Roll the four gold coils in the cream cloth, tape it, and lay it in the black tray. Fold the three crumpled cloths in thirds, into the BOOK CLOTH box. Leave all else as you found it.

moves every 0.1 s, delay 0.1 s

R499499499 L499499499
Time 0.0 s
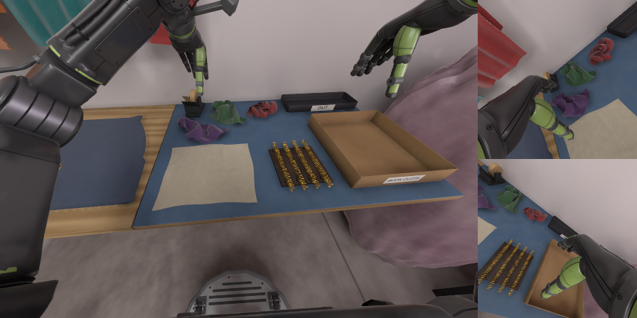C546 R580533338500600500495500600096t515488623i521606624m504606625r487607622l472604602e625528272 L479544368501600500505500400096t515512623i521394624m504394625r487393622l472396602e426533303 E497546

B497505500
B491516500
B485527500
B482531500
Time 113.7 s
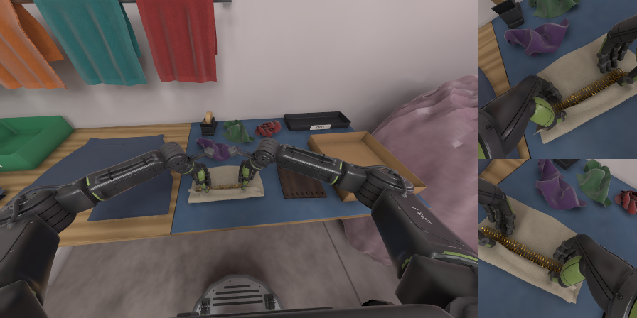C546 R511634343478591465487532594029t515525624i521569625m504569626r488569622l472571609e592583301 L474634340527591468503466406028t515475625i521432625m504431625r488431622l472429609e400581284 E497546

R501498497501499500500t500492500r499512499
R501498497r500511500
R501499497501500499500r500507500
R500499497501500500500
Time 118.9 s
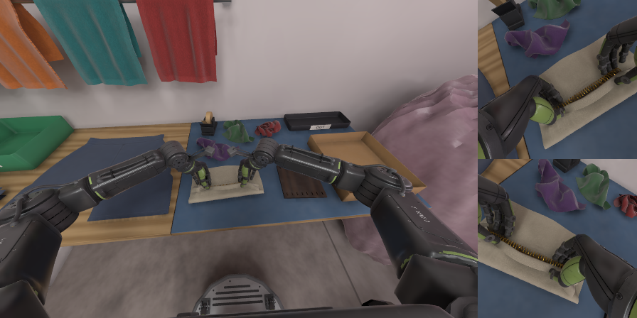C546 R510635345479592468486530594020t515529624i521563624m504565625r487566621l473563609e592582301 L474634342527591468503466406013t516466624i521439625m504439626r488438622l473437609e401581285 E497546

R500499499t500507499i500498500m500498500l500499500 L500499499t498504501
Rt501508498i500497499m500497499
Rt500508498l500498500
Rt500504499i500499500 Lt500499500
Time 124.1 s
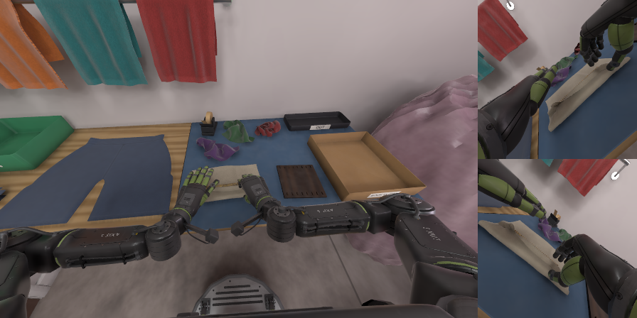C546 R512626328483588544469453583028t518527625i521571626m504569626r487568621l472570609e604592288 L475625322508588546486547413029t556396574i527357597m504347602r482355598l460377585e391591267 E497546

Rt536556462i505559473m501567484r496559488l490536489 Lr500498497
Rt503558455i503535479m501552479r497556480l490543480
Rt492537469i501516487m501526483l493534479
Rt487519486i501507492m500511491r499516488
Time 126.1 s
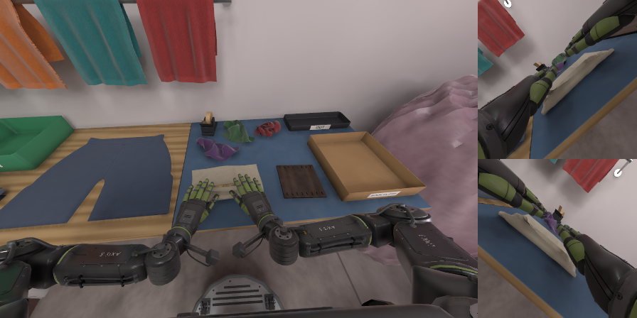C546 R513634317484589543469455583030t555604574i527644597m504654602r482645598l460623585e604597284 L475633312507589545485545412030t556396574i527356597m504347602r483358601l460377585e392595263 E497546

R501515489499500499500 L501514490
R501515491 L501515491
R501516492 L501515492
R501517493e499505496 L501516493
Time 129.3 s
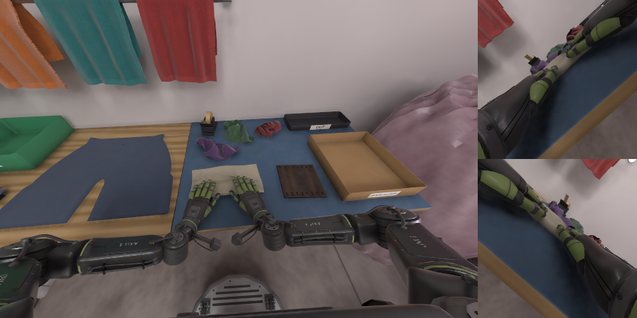C546 R512650329485590542468456584030t555604574i527644597m504654602r482645598l460623585e601600284 L474649324507589544485545412030t556396574i527356597m504347602r482355597l460377585e394597265 E497546

R500499500
hold
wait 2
R500495499e500496503 L500494500
R500489500e501493505 L500489500
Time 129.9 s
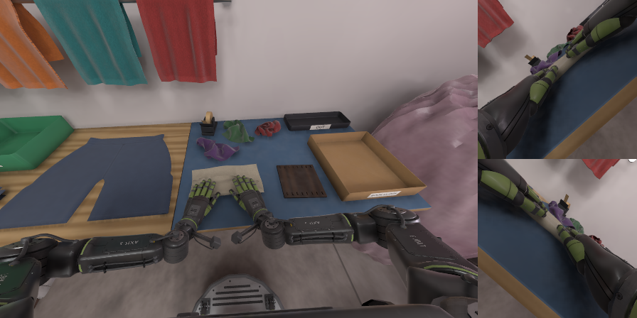C546 R512650329485590542468456584030t555604574i527644597m504654602r482645598l460623585e601600284 L474649325507589545485545412030t556396574i527356597m504347602r482355597l460377585e394597265 E497546

R501481501e503491505 L500481501
R501475502e504490506 L500475502
R501472504e503488508 L500473505499500500500
R500474507499500500500 L499475507498499501500
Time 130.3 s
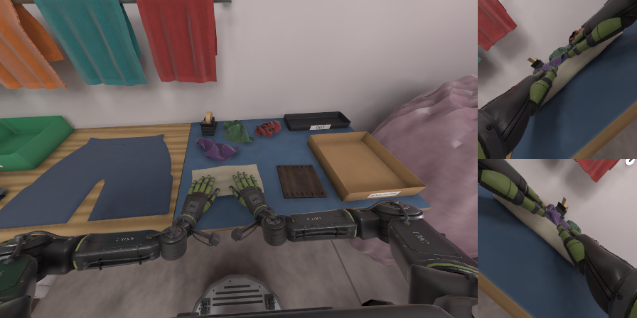C546 R512643330485590542468456584030t555604574i527644597m504654602r482645598l460623585e602596287 L474642326507589545485545412030t556396574i527356597m504347602r482355597l460377585e393594266 E497546

R501475511497501499500 L497475511497498501500
R503475514495502497500 L497476514495498501500
R504476517494502496500 L495477518493497502500
R504477520492502496500 L495478521491496502500
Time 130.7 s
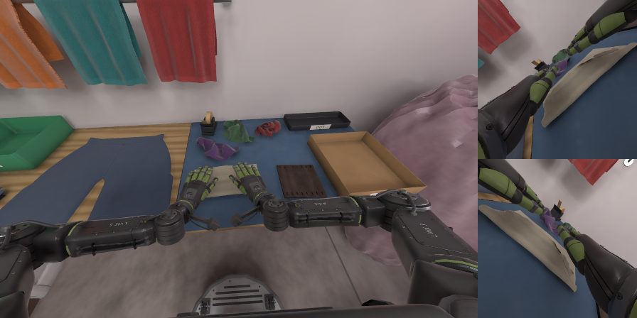C546 R512632335487592538469460586030t555604574i527644597m504654602r482645598l460623585e602590291 L473631330505591540487540409030t556396574i527356597m504347602r482355597l460377585e392589271 E497546

R505479524490503496500e495474517 L494480523489495503500e506479521
R505481524490504495500e493474517 L493482524489495503500e507479521
R504486519492503496500 L494486519491496502500
R503492512495502497500 L496491512494497501500
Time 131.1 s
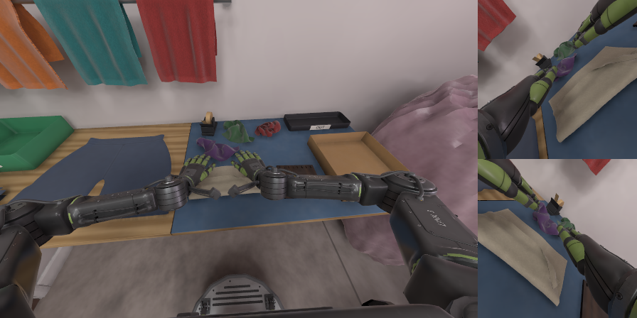C546 R515624344495597526471474592030t555604574i527644597m504654602r482645598l460623585e600580298 L470624340499597526492526404030t556396574i527356597m504347602r482355597l460377585e395581279 E497546

R502495505498501499500 L499495505
hold
R501499499500500500500
L500499499500500500500
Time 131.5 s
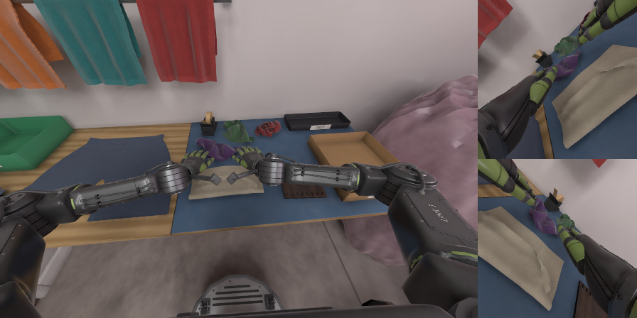C546 R516622347497598521472479594030t555604574i527644597m504654602r482645598l460623585e599577299 L469621343498598520494520402030t556396574i527356597m504347602r482355597l460377585e396579281 E497546

hold
hold
hold
Lt510507504i499505505m500502502
Lt522531519i497513513m500510509r501506506l501501502
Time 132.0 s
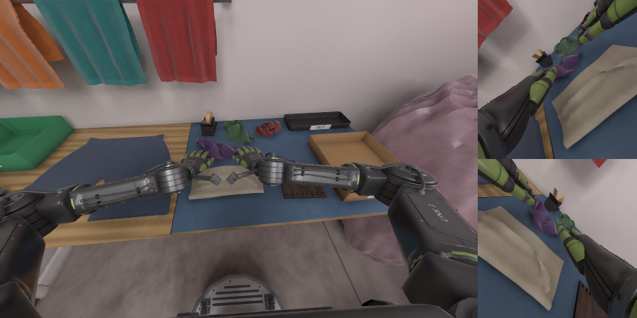C546 R516622347497598521472479594030t555604574i527644597m504654602r482645598l460623585e599577299 L469621343498598520494520402030t556397574i527356597m504347602r482355597l460377585e396579281 E497546

Lt515561538i496527522m500525518r503515514l503503504
Lt482584544i496527519m500540519r504523517l507509510
Lt444586531m500529511r504530517l510516514
Lt445559513i499509505m500520505l507512511
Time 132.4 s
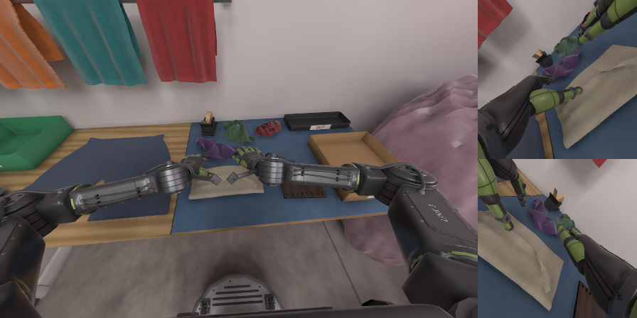C546 R516622347497598521472479594030t555604574i527644597m504654602r482645598l460623585e599577299 L469622343498598520494520402071t564468619i522384620m504380623r486374614l465383592e396579281 E497546

Lt469528500i499507503m500509502r501513505
Lt491512497r500505502l501503503
Lt494504498l502503502
Rt511492504i499495505m500497502r500499500
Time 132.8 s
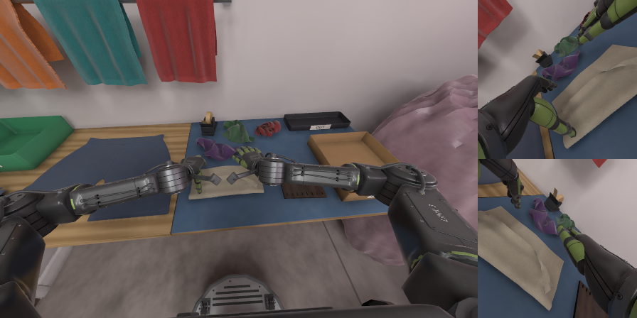C546 R516622347497598521472479594030t555604574i527644597m504654602r482645598l460623585e599577299 L469622343498598520494520402096t520511624i521395625m504393625r487393621l471395602e396579281 E497546

Rt523467520i497484515m500487511r501494506l501499501
Rt514437538i495476520m500474518r503484514l503495506 Li500498499
Rt480415544i495470520m500467518r504473519l507489512
Rt441415530m499472512r504469517l509487512
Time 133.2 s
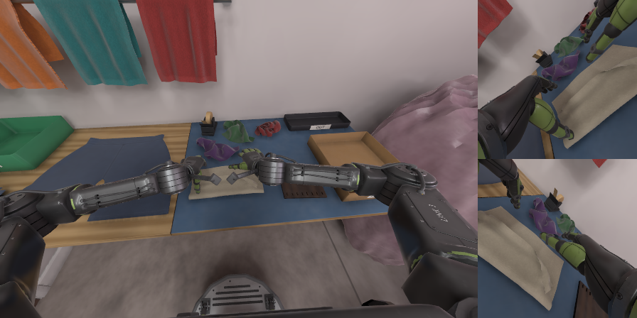C546 R516622347497598521472479594054t576561603i523625614m504634617r484634608l462620589e599577299 L469622343498598520494520402096t515512623i521397625m504394626r487393622l472396602e396579281 E497546

Rt450445512i499486507m499481506l508487510
Rt465472499m500488502l505492506
Rt489489497
Rt494495498
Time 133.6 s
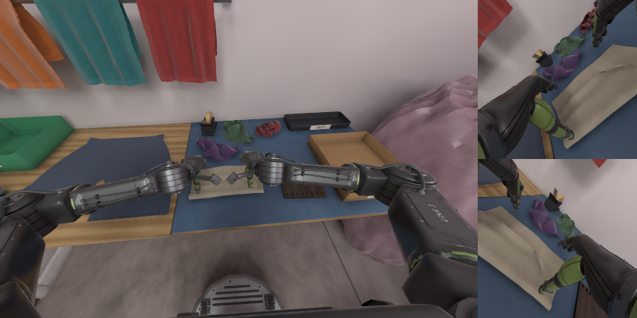C546 R516622347497598521472479594096t519491624i521606624m504608625r487608621l471603603e599577299 L469622343498598520494520402096t515512623i521398625m504394626r487393622l472396602e396579281 E497546

Rt497506501i500496501m500495500r500494500l501497502 Lt500492502i500502500m500505500r500505500l500503502
R500499500t498517501i500489501m500488500r500487500l501491504 L500499500t500481502i500510500m500512500r500512500l500508504
R500499502499500500500i500486501m500488500r500487500l501491504 L500499502499500500500m500511500r500511500l500508504
R500498504498500500500t500512500i500488500m500488500r500487500l500493503 L499499505498500500500t500488500i500506499m500511500r500511500l500507503
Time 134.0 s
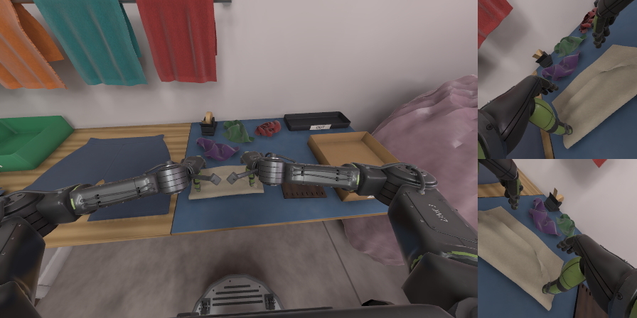C546 R516622348497598521472480594083t515500625i521597626m504598625r487598621l472598606e599577300 L469622343498598520494520402081t515500625i521406627m504402626r487402622l472401605e396579282 E497546

R501498507497500500500t500512500i500489500m500488500r500487500l500491503 L499498507497499500500t500489500i500507499m500511500r500511500l500506503
R501499509496500499500t500514500i500489500m500488500r500487500l500481502 L498498508497499500500t500487500i500510500m500512500r500511500l500517503
R501499511496500499500t500514500i500489500m500488500r500488500 L498499510496500500500t500487500i500510500m500512500r500511500l501517502
R501498512496500499500t500511500i500489500m500488500r500488500l500488500 L498499511496500499500t500490500i500511500m500512500r500512500l501513500
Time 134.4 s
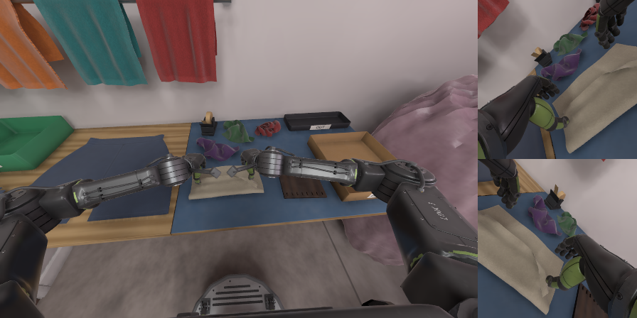C546 R516622351498599515472485595052t515516624i521582626m504583625r487582621l472581609e598576300 L468621346498599516495515401054t515484625i521416626m504416626r487415622l472416610e397578283 E497546

R500498512496500500500t500509500i500488500m500488500r500488500l500494500 L498499511496499499500t500491500i500511500m500512500r500512500l500510499
R500498511496500500500t500507500i500488500m500488500r500490500l500494500 L498498511497499499500t500492500i500512500m500513500r500512500l500509500
R501498510496500499500t500502499i500498499m500499499r500496500l500496500 L498498510497499500500t500500499i500502499m500501499r500506500l500504500
R501499509497500499500t500501500i500496500m500497500r500497500l500497500 L498499509497499500500t500494498i500504499m500502499r500506500l500503500
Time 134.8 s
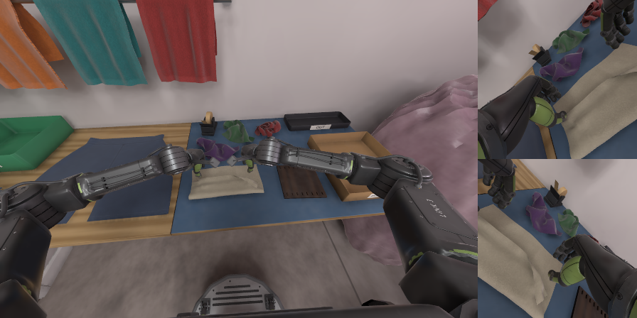C546 R516622356499600509472491596027t515526624i521568626m504569625r487568621l472571609e596574302 L467621351499600509496509401028t515474625i521430626m504431626r487430622l473430609e398576285 E497546

R501499509498500500500t500501500i500498500m500499500l500498500 L499499509497500500500t500500499m500501500
R501499509498501500500t500506499i500494499m500496500e495495504 L499499509497500499500t500495500i500505500m500504500
R501500509498501500500t500501500i500499500m499500500 L499499508498499499500t500493499i500505500m500504500l500501500
R501502508498500500500t500504499i500497500m500499500 L499501507498499500500m500503499
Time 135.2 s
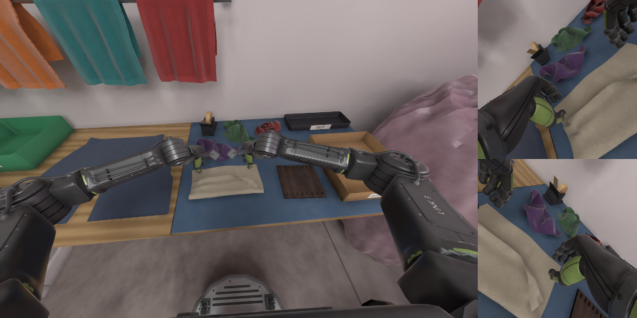C546 R516622360499600505472495596021t515529624i521564625m504567625r487566621l472569609e594572304 L466622355500600504497504400023t515471624i521433625m504433625r487434622l472431609e400576287 E497546

R501504507498500500500t500499500i500501500 L499503507t500503501i500501500m500501500e504496505
R501506507498501500500t500504499i500498499m500498499 L499506507499500500500e504498504
R501508507t500498501i500502500m500499500 L499508506498499500500
R500509507499500499500 L499509506
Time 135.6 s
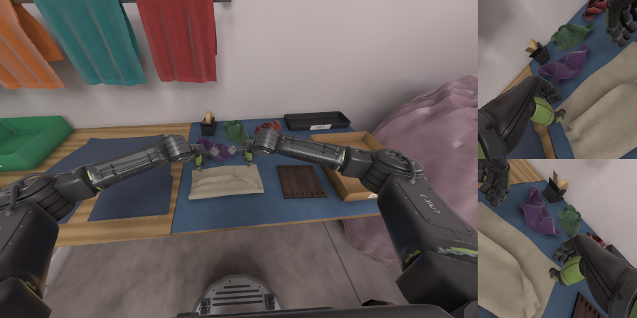C546 R517624364499600502473498596019t515531623i521564625m504566625r487566621l472569609e592572305 L466624359499600502497502400022t515471624i521435625m504434625r487434622l472432609e402575288 E497546

R501510506499500499500 L500509506
R501509505499501500500 L500508504499500500500
R501507503 L500507503
R500504502 L500505502
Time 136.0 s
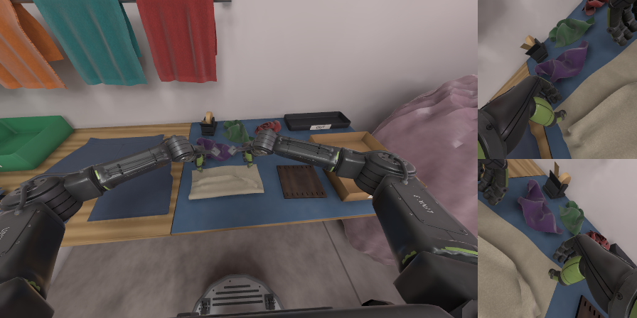C547 R517629367500600500474500596022t515528624i521566625m504566625r487566621l472569609e590574305 L466628361499600500498500400023t515472624i521435625m504434625r487434622l472432609e404576289 E497546

R501502501
R500501500 L500500500
hold
hold
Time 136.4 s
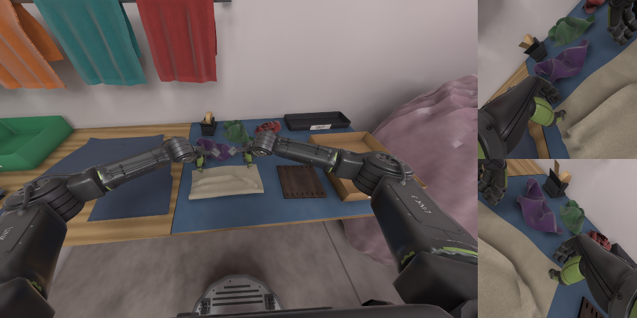C546 R517630367500600500474500596022t515528624i521566625m504566625r487566621l472569609e589575305 L465630362499600500498500400023t515472624i521435625m504434625r487434622l472432609e405577289 E497546

hold
R501501499 L501501499
R501503499 L501503499500499499500
R501506499 L500506499
R500507500 L500507499
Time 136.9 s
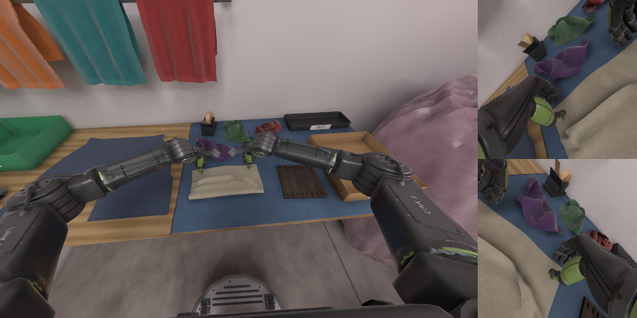C546 R517632367500600500474500596022t515528624i521566625m504566625r487566621l472569609e589575305 L466631362500600500499500400023t515472624i521435625m504434625r487434622l472432609e405578289 E497546

R500508500 L500509499501500500500
R500508500 L501508500
R500507499 L501506500
R500504499 L501505499
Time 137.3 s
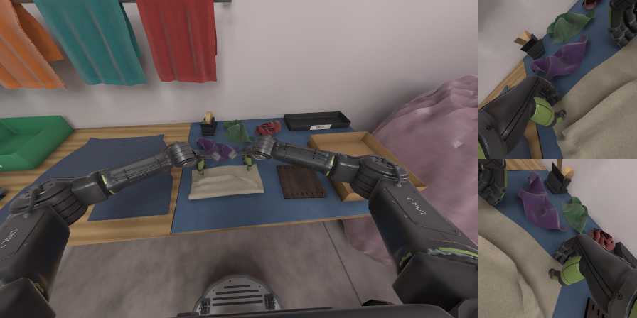C547 R517635368500600500474500596022t515528624i521566625m504566625r487566621l472569609e589577304 L466635362500600501499501400023t515472624i521435625m504434625r487434622l472432609e405580289 E497546

R501501500
hold
R500499499
hold
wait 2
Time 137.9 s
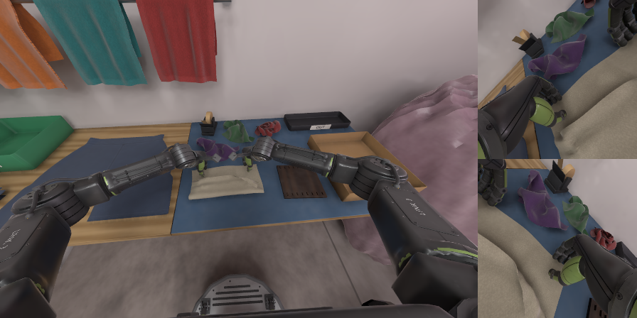C546 R517637368500600500474500596022t515528624i521566625m504566625r487566621l472569609e588578304 L466636362500600501499501400023t515472624i521435625m504434625r487434622l472432609e405581289 E497546

R500500499 L500500500
R500501499 L500501499
R501502499 L500502499
R501503499 L500503499
R501504499 L500504499
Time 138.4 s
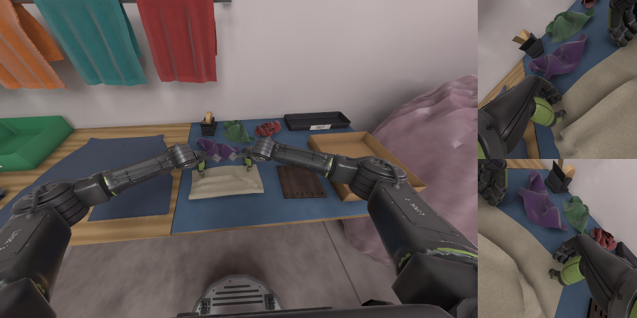C546 R517637368500600500474500596022t515529624i521566625m504566625r487566621l472569609e588578305 L466636363500600501499501400023t515472624i521435625m504434625r487434622l472432609e405581289 E497546

hold
Rt500499500 Li501499501
Rm500499500
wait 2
Rt500505500i500496500m500496500r500496500l500495500 Lt500495500i500505500m500504500r500506500l500505500
R501504499499500499500
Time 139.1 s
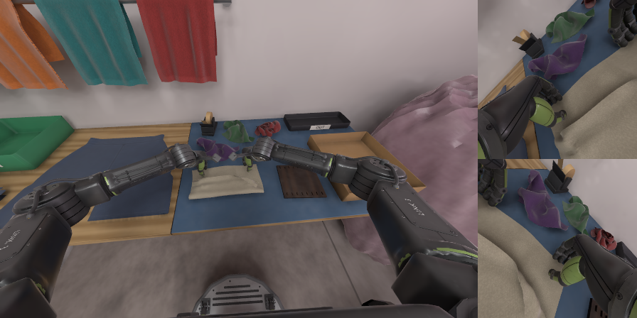C546 R517637369500600500474500596022t515528624i521565625m504565625r487566621l472569609e588578305 L466636363500600501499501400023t515472624i521436625m504434625r487434622l472432609e406581289 E497546

Ri500496500m500496500r500495500l500495500 L500503499499500500500i500505500m500505500r500506500l500505500
Rt500506499i500496500m500496500r500495500l500495500 Lt500494500i500505500m500505500r500506500l500505500
Ri500496500m500496500r500495500l500495500 Li500505500r500506500l500505500
R501503499t500505500i500496500m500496500r500495500l501495500 L500504498t500494500i500506500m500505500r500506500l500505500
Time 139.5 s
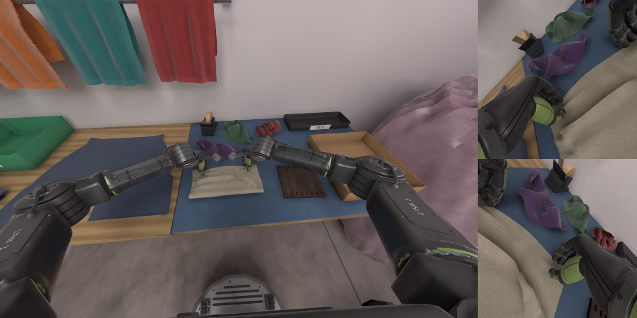C546 R517637369500600499474501596015t515531625i521561625m504560625r487560621l472562609e588578305 L466636363501600501499501400013t515468625i521441626m504440625r487442622l472438609e406581290 E497546

Rt500504500i500496500m500496500r500495500l501495500 Lt500493499i500506500m500505500r500506499l500505500
R501504498i500496500m500496500r500495500l500495500 Lt500492499i500506499m500505500r500506499l500505500
Rt500505500i500496500m500496500r500495500l500495500 L499503499t500493499i500507499m500505500r500506500l501505500
Rt500505500i500496500m500496500r500495500l500495500 Lt500495500i500506499m500505500l501505500
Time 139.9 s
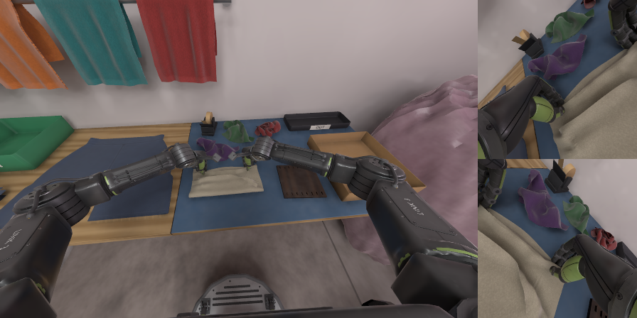C546 R517637369500600500474500596005t515535624i521556625m504555625r487554622l472556609e588578305 L466636363501600501499501400001t515462625i521448626m504446625r487450621l472445609e406581289 E497546

Rt500506500i500496500m500496500r500495500l500495500 L499504499t500494500m500505500l501505500
R501504499t500507499i500496500m500495500r500496500 Lt500493500m500505500
Rt500508499i500495499m500495500 Lt501492497i499505498m500501499l500502500
R501503500t501505499m500498500 L499504498t502484494i498509497m500504498
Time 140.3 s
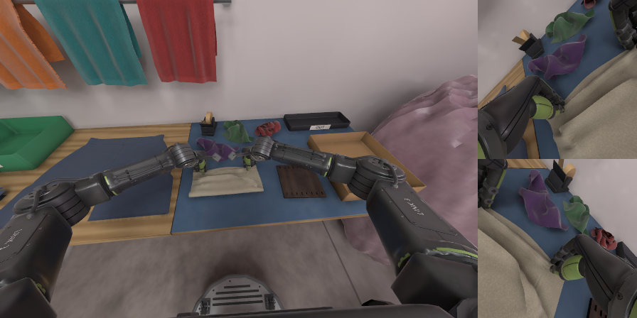C546 R517637369500600499474501596000t515537625i521552626m504551625r487548622l472550609e587578305 L466636363501600501499501400000t515460626i522451625m504451626r487453622l473451609e406581290 E497546

Rt501513496i499494498m500498499 Lt502474491i498510496m500508497
Rt502521492i499491496m500496497 Lt503473491i498511495m500508497
Rt503526490i499489496m501494497
R502503499i499488495 Lt505475490
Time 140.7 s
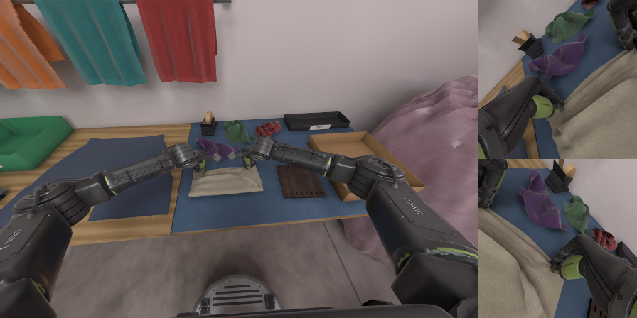C546 R517637368500600499474501596000t514538625i521551626m504549625r487547622l472549609e587578305 L466636363501600501499501400000t512458625i519451625m503452626r487453622l472451609e406581290 E497546

R502503499
Rm500494497
hold
R501501499 L498502498
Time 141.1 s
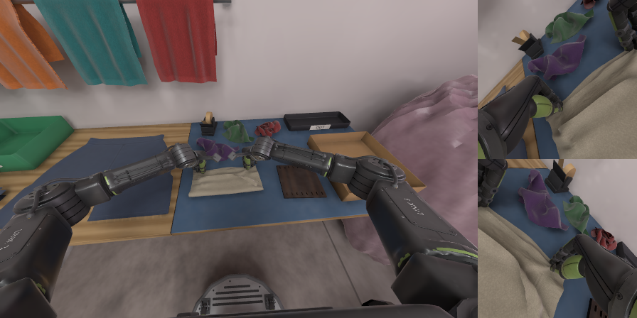C546 R517637368500600499474501596000t515540625i523550626m505549626r487547622l472549609e587578305 L466636363501600501499501400000t512457625i517450625m503452626r487453622l472451609e406581289 E497546

R502499498501501500500 L498500498501500501500
R502496498503501500500 L499496498502500501500
R502492497504500501500 L499492497503500501500
R501490496505500501500 L500490496504500501500
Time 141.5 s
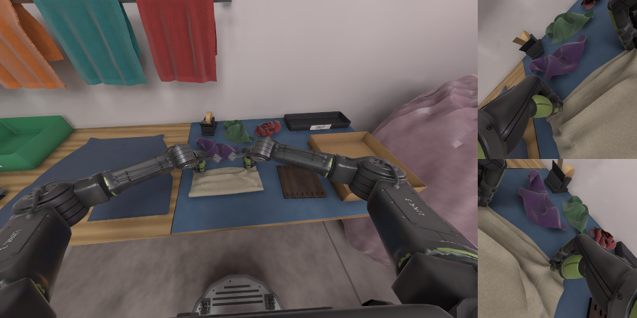C547 R517636368500600501474499597000t515540625i523550626m504550626r487547622l472549609e588578304 L466635362500600502499502400000t511457625i517450625m503452626r487453622l472451609e405581288 E497546

R500490496505500501500 L501490496504500501500
R500491496504500500500 L501491496504500501500m502507496
R501492496504500500500 L500492496504500501500
R501492496504500501500 L501493495504500501500
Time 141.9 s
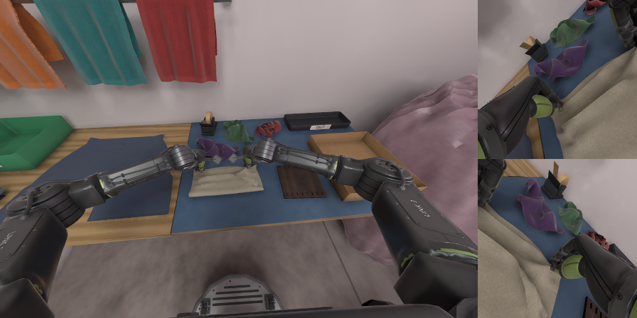C546 R517633367499600508474492596000t515541625i523550625m504550626r487547622l472549609e591578303 L466632361498600508499508400000t511457625i517450625m503452626r487453622l472451609e404580288 E497546

R500493495504500501500 L501493495504500501500t503500499i504500500m501498499r500496500l500496500
R501494495504500501500 L501494495504500500500
R501495495504500500500 L501495495504500500500m501498499
R501496496503500500500 L501496496503500500500t502493498i500504499m501501499
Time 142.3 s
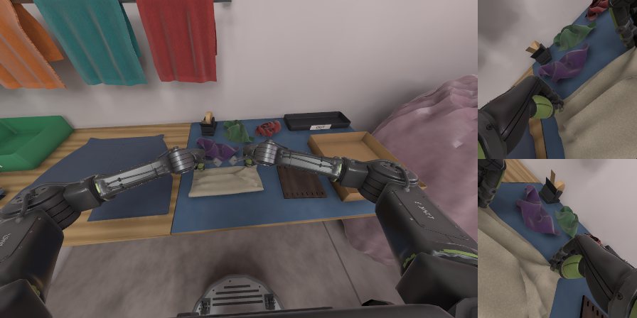C546 R517630365498599514474486596000t515541625i523550625m504550626r487547622l472549609e593578302 L466629360498599514499514401000t513458625i520449626m504450625r487451622l472449609e402580286 E497546

R500497497502500500500 L500497497502500500500t502495499i500503499m500501500
R500498498
Lt501497499i500502499m500501500
Lt501498499i500499500m500500499
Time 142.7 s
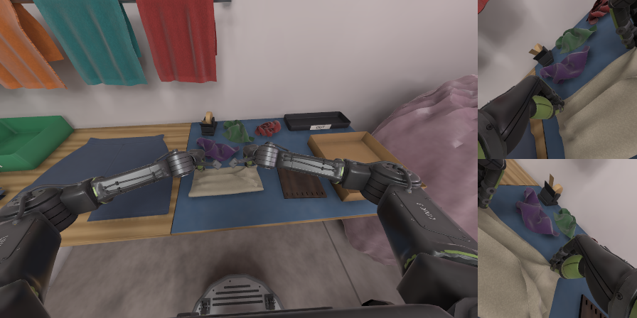C546 R517629364498599517474483595000t515541625i523550625m504550626r487547622l472549609e594579301 L466628359498599517499517401000t514459625i521451625m504450626r487450622l472447609e401581285 E497546

Lt501498499i500498500
L501499499
Lt501496499i500497501
L500500500499500500500t501498500i500496501m500498501r500497500l500498500
L500500501498500500500t501507500i501489502m500492501r500490500l500493500
L500500502497500500500t501515500i501483501m500488501r500486500l499484500
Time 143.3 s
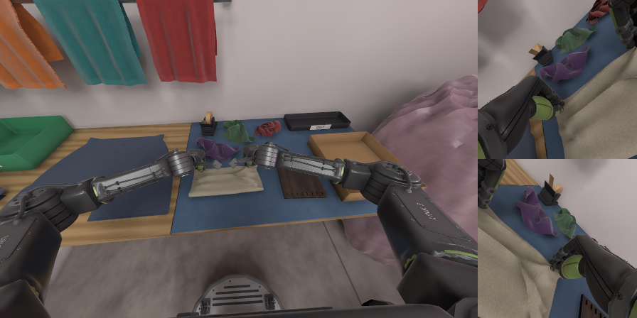C546 R517629364498599517474483595000t515541625i523550625m504550626r487547622l472549609e594579301 L466629359498599516499516401000t513459625i521450625m504449625r487449622l472447609e402581285 E497546

L500501502496500499500t501517500i501482501m500484500r500484500l500487500
L500502503495500499500t501511499i499487499r500489500
L500502503495500499500i499493498m500492499l501493500
L500502503495500499500m500497500
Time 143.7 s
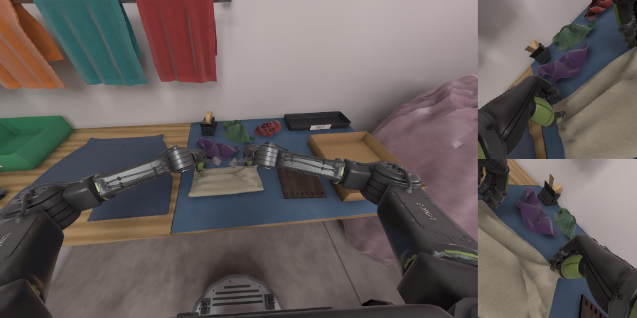C546 R517629364498599517475483595000t515541625i523550625m504550626r487547622l472549609e594579301 L466630360498599510499510401027t514475625i522433627m504433625r487432622l472433609e403580287 E497546

L500502503494501500500
L500501503495501500500l500499500
L500501502497500500500
L500500501498500500500
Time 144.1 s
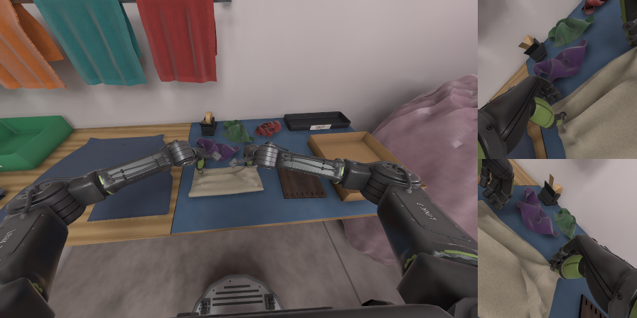C546 R517629364498599517474483595000t515541625i523550625m504550626r487547622l472549609e594579301 L466631361499600502498502400031t515476624i521430625m504430625r487430622l473427609e405579289 E497546

hold
hold
L500500499
L500502499
